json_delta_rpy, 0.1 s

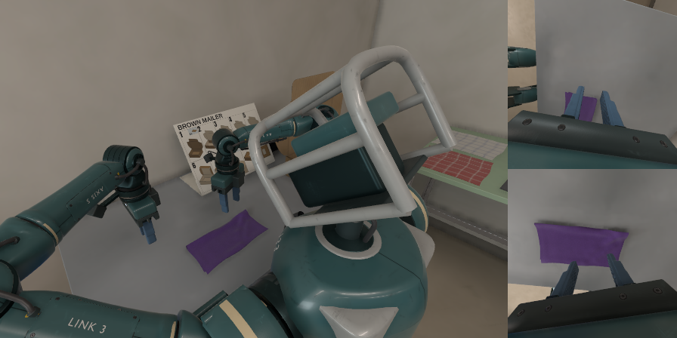R 426 -48 124, 0 0 -100, 35 -94 0, 53. L 425 207 165, 0 0 -100, 100 -1 0, 30. Base. Camera -99 308 624, 65 -56 -52, -66 -75 -2

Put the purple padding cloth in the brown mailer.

{"right": {"position": {"x": -1.9, "y": 5.8, "z": 0.3}, "rotation": {"roll": 0.0, "pitch": -0.1, "yaw": -3.8}}, "left": {"position": {"x": -6.3, "y": 5.2, "z": 4.8}}}
